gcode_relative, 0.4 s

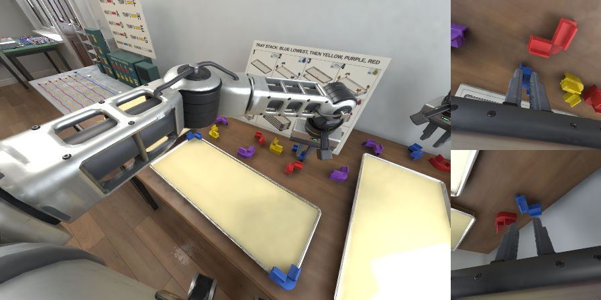R 642 -467 963, 22 -35 -91, 84 54 0, 24. L 522 -110 911, 22 -3 -97, 12 99 0, 12. Base. Camera 117 24 1281, 67 21 -71, 29 -96 0

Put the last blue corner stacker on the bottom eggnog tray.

T1 G91 G1 X0.5 Y-1.0 Z-1.8
T2 G91 G1 X0.0 Y0.1 Z5.9 A0.0 B0.0 C0.0 S0.0
